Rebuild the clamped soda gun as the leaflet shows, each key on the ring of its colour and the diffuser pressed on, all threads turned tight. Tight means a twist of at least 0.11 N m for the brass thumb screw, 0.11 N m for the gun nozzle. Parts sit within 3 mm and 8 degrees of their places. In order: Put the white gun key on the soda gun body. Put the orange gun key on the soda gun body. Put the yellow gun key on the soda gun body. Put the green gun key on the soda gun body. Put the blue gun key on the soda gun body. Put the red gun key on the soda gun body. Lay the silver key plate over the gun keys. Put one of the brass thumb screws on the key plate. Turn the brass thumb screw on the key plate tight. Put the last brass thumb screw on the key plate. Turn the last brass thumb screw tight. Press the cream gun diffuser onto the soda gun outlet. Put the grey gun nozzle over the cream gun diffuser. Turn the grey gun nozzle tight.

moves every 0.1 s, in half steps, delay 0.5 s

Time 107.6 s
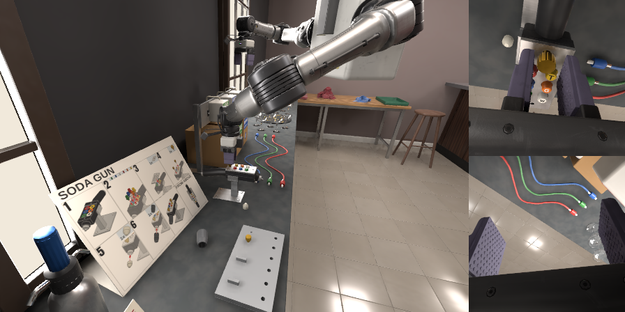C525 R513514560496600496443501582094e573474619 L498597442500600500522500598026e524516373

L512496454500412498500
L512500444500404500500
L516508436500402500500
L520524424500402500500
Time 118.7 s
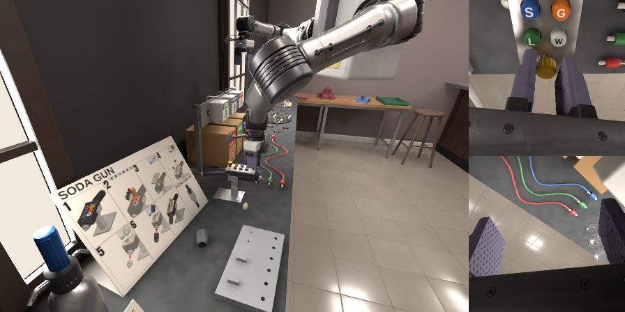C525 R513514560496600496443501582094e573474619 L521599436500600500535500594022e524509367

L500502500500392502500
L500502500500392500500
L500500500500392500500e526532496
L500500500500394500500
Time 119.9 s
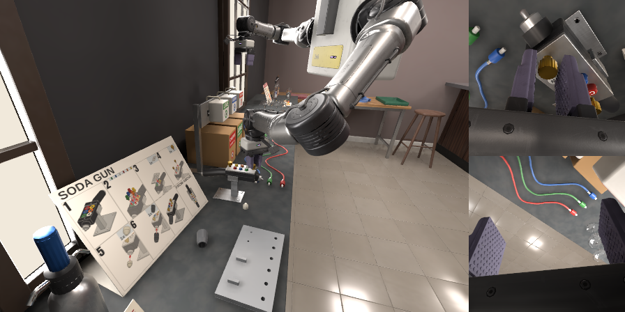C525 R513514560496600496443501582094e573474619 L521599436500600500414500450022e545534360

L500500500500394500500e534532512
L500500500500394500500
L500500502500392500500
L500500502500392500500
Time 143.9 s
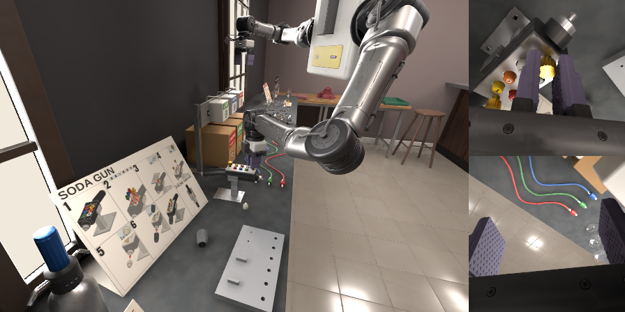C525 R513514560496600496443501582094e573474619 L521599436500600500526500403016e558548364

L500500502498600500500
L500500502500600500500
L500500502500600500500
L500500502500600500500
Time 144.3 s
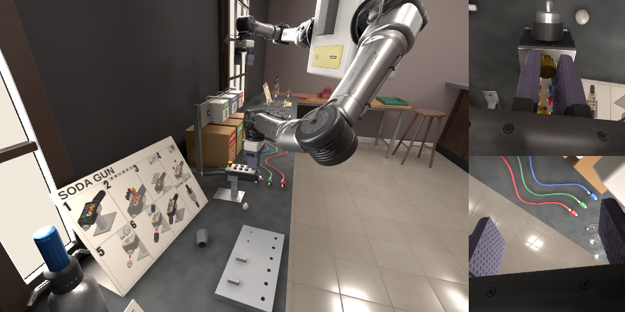C525 R513514560496600496443501582094e573475619 L521599436500600500452500412016e551541361

L502500502500600500500e466462504
L502500502500600500500
L502500502500600500500
L502500502500600500500
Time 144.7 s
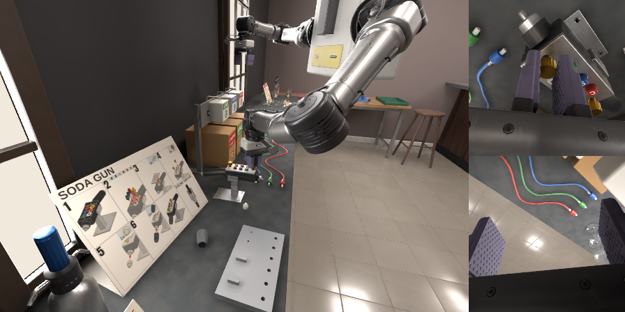C525 R513514560496600496443501582094e573474619 L521599436500600500405500470016e544533360

L502500500500600500500
L500500500500602500500
L500500500500602500500
L500500500500602500500e470460516
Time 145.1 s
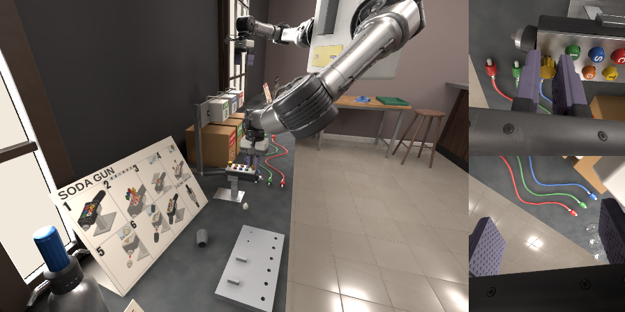C525 R513514560496600496443501582094e573474619 L521599436500600500410500544016e537525361

L500500500500602500500
L498500500500594500500
L500500500500558500500
L500500500500522500500
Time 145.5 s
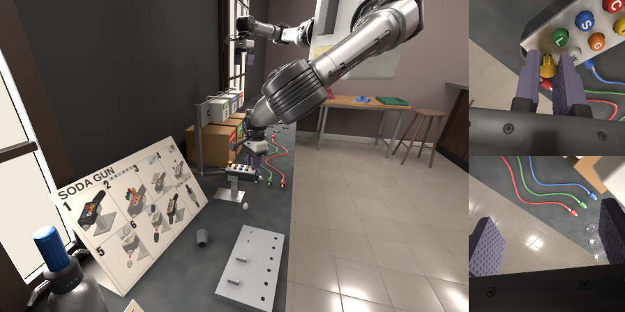C525 R513514560496600496443501582094e573474619 L521599436500600500465500593016e531518363

hold
hold
L500500500500500500510
hold
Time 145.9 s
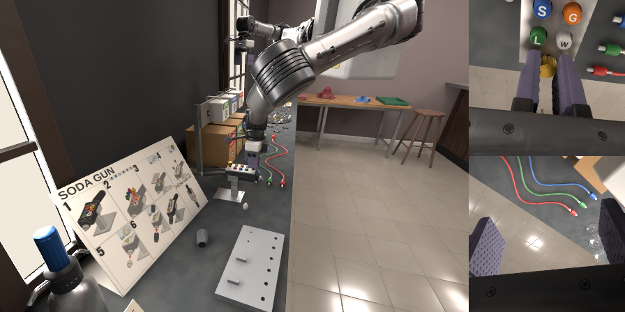C525 R513514560496600496443501582094e573474619 L521599436500600500533500594016e525510367

hold
hold
hold
hold
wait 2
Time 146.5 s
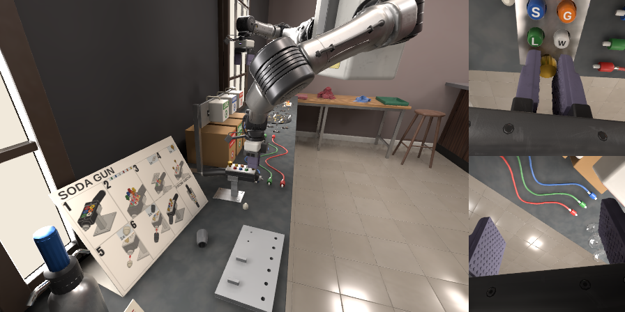C525 R513514560496600496443501582094e573474619 L521599436500600500537500593016e525509367

L500486500
L500470500
L500464500
L500468500
L500482500
hold
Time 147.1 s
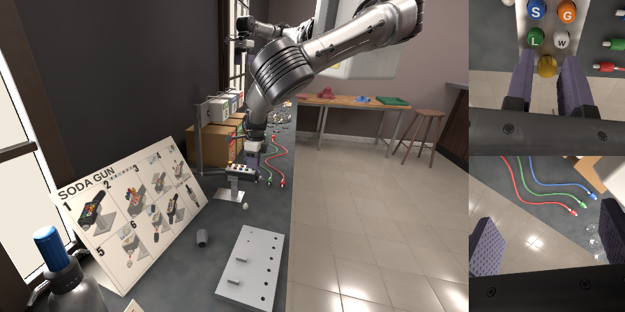C525 R513514560496600496443501582094e573474619 L521599436500600500537500593026e525509367

hold
hold
L498500502500498500500
L496498506500494500500
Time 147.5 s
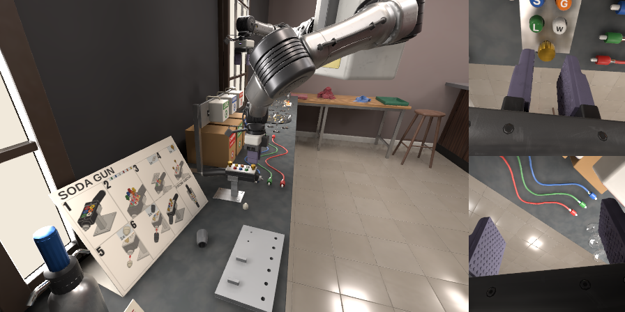C525 R513514560496600496443501582094e573474619 L521592436500600500537500593026e524505365

L492498512502488502500
L488498518504480502500
L484496522504472500500e502518508
L478494526504464500500e506526506
L474494530506458502500e508530506
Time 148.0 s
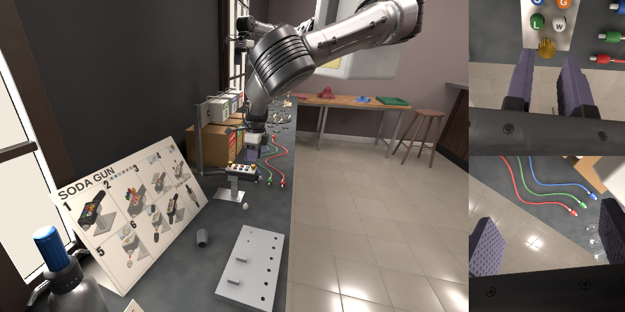C525 R513514560496600496443501582094e573474619 L521592436500600500536500593026e524505365

L472492534508452502500e508532508
L468492534508444498500e508534510
L466490534510438496500e512540512
L462488532510432496500e514542512
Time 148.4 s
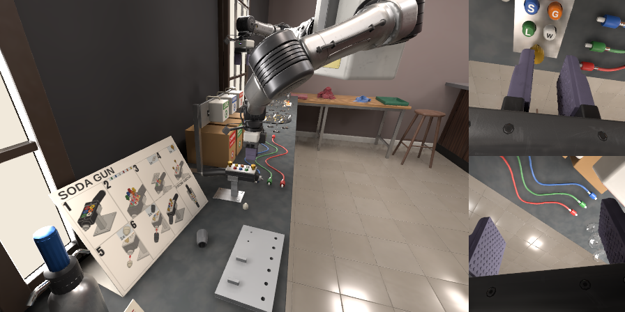C525 R513514560496600496443501582094e573474619 L518591440499600502522498598026e524507367

L462488528510426492500e516544512
L460488522510420490500e520546512
L460490516510416486500e522546512
L460492510510412482500e524548514
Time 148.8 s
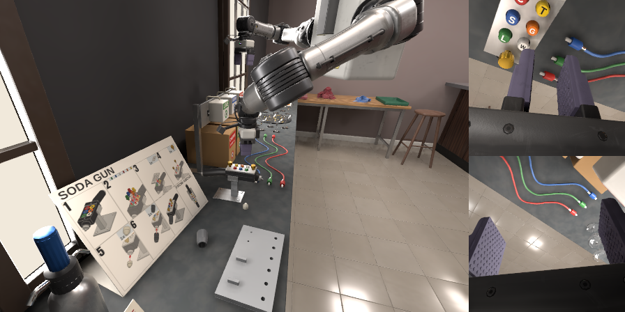C525 R513514560496600496443501582094e573474619 L512589447498600507485493599026e526514369

L462496502510408480500e528552514
L466500492508404476500e532550512
L470504482506402470500e534550514
L472508476506402466500e536548514
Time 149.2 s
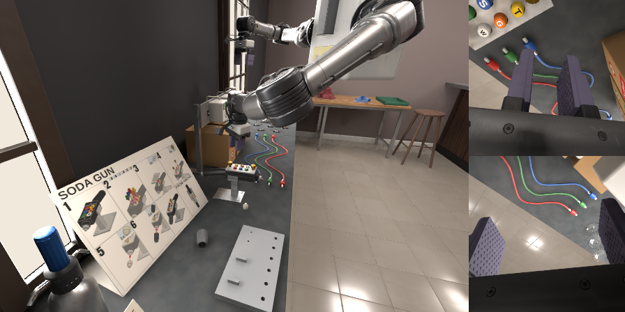C525 R513514560496600496443501582094e573474619 L503587453498599513434489575026e529524371

L478516468506402464500e538548512
L486522462502404460500e542546512
L494528456500406456500e542544512
L500532452500408454500e544540510
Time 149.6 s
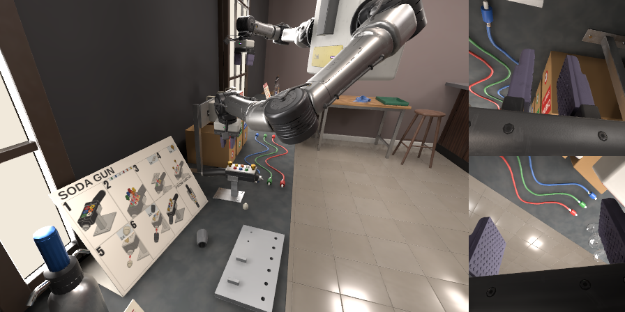C525 R513514560496600496443501582094e573474619 L495586454503598520401500514026e535535374

L508534448498410454500e546538510
L516538448496416452500e546536510
L522542448496422450500e544532510
L528542448494426450500e542530508
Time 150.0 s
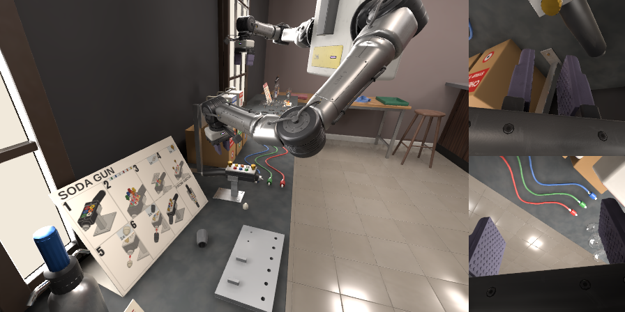C525 R513514560496600496443501582094e573474619 L490589447512595529422527444026e544545377

L532540452494432450500e540526508
L534538456494438452500e538524508
L534534460494446456500e536520506
L536532462494452460500e534518506
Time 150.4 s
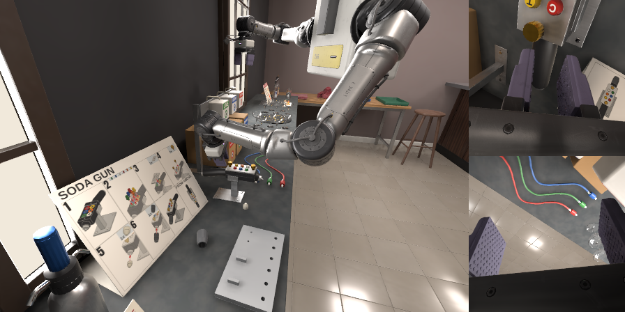C525 R513514560496600496443501582094e573474619 L492596436523589540488543411026e554554379

L534530468496458464500e530514504
L530526474496466468500e526512504
L526520478496474474500e520510504
L520514484498480480500
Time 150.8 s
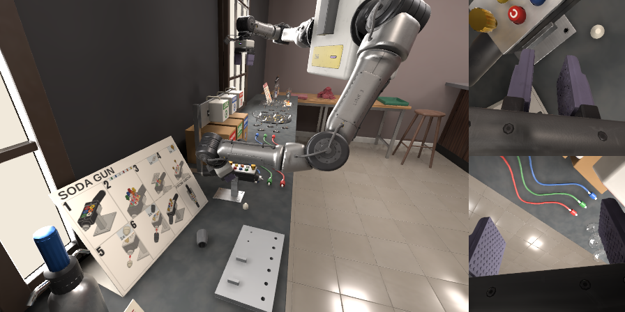C525 R513514560496600496443501582094e573474619 L499605425531580551549532419026e563560381

L516512490498486486500
L508506494498492492500
hold
hold
